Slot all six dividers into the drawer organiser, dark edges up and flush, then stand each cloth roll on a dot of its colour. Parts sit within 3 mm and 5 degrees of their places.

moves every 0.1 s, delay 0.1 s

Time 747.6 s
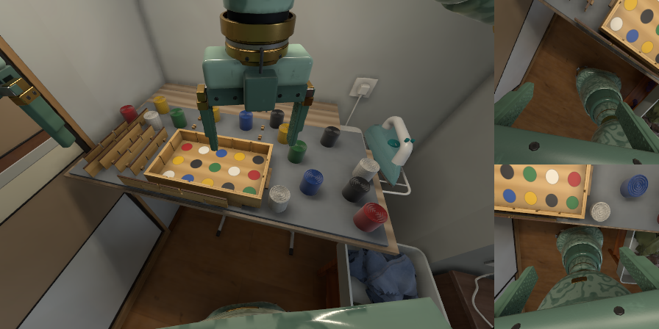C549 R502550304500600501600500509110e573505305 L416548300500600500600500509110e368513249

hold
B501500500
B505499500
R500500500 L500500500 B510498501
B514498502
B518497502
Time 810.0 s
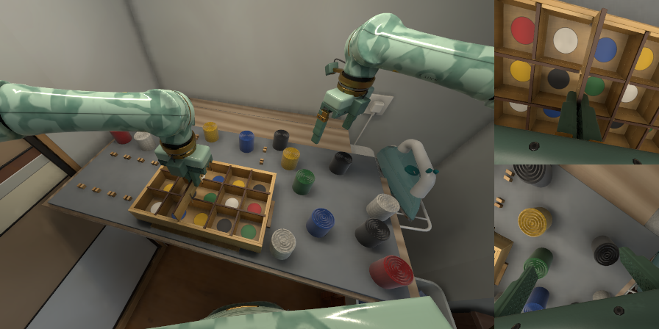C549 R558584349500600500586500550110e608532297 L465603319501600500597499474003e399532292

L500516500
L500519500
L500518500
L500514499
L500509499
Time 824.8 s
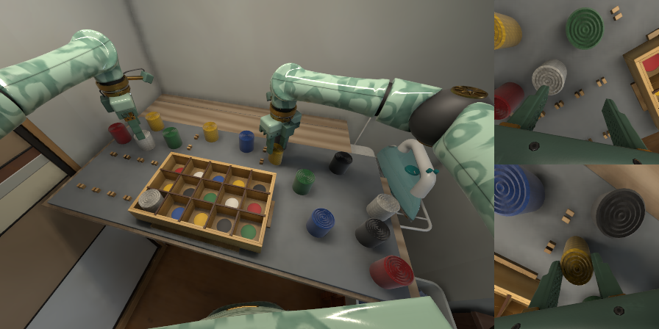C549 R523603356500600501587500550039e579542311 L415593364499600500550500414072e400539293

R483465484
R476469477
R470478472499500500500
R467485469
R465490468
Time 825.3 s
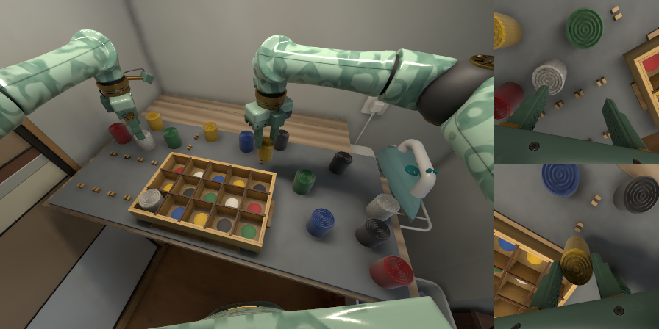C549 R509589344500600501587500550039e574532312 L415593364499600500550500414072e400539293

R465495468
R466498469
R473498475
R482499482
R491500491
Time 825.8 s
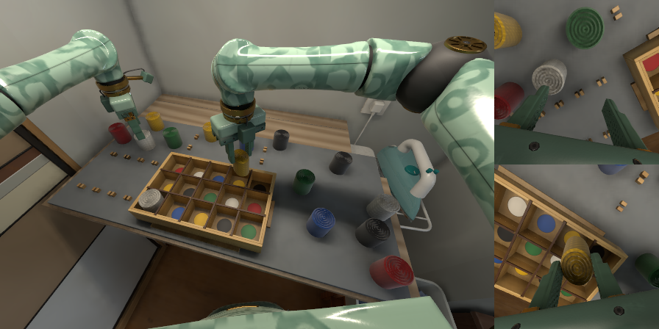C549 R493588330500600500587500550039e563529313 L415593364499600500550500414072e400539293

hold
hold
hold
R500506501
R500514503499500501500
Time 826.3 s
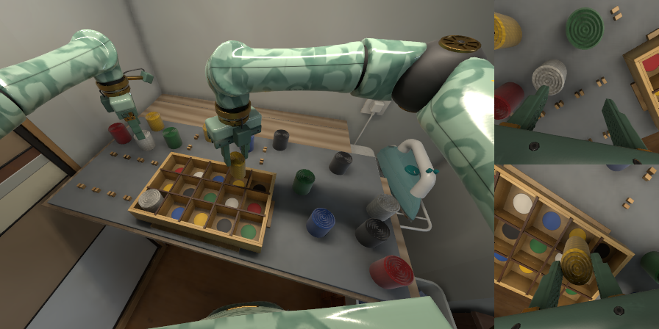C549 R493589330500600500587500550039e563529313 L415593364499600500550500414072e400539293

R500521503
R500525501
R500527499501500500500
R500525499
R500517499
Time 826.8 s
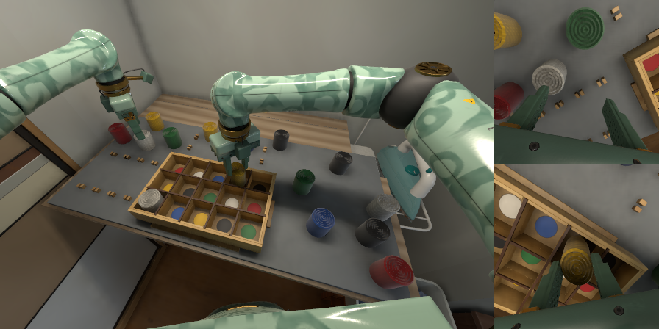C549 R493601330499600499587501550039e562537314 L415593364499600500550500414072e400539293

R500510500
R500505499
R500502499
hold
hold
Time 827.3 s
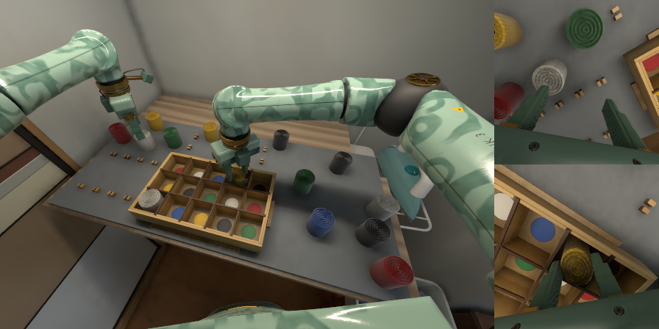C549 R492606330499600500587501550039e562540314 L415593364499600500550500414072e400539293

R500500500500500500524
hold
hold
hold
R500493499
R501484499
